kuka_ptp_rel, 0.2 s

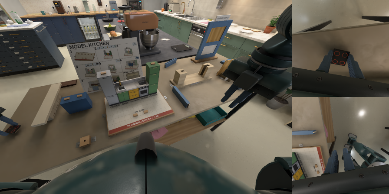R joints 125 71 -100 131 114 -100 122, 310 -265 233, 1 0 -100, -87 -50 -1, 16. L joints 80 93 -96 70 103 -79 -114, 312 645 31, 0 -13 -99, 100 2 -1, 39. Torso joints 449. Base. Head 0 47. Camera 109 0 467, 68 0 -73, 0 -100 0

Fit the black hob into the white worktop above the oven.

L: PTP_REL {A1 2.41, A2 1.44, A3 4.82, A4 4.01, A5 -2.87, A6 -6.17, A7 4.11}
L: GRIP(29.4)
